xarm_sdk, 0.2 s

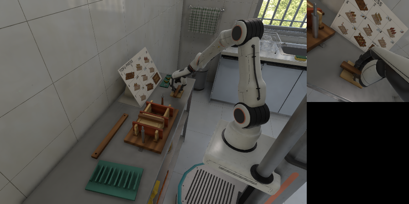R 542 -300 34, 0 0 -100, 99 13 0, 16, tips 21 49 176, 34 86 178, 8 86 177, -14 59 81, -31 59 74. Base. Camera 137 736 799, 40 -67 -63, -86 -51 0
arm.set_servo_cartesian([542.4, -299.5, 34.2, -179.7, 0.0, 97.5])
arm.set_gripper_position(98)
arm.move_thumb(21.2, 48.7, 175.7)
arm.move_index(33.8, 85.5, 177.7)
arm.move_middle(8.2, 86.1, 177.1)
arm.move_ring(-13.7, 58.6, 81.0)
arm.move_little(-30.7, 58.6, 73.7)
base.move(0.0, 0.0, 0.0)

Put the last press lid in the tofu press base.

arm.set_servo_cartesian([543.0, -299.3, 51.1, -179.7, 0.0, 97.5])
arm.set_gripper_position(8)
arm.move_thumb(24.4, 79.7, 163.7)
arm.move_index(31.0, 68.5, 171.7)
arm.move_middle(7.7, 72.0, 170.9)
arm.move_ring(-14.7, 60.6, 79.2)
arm.move_little(-30.5, 59.1, 72.7)
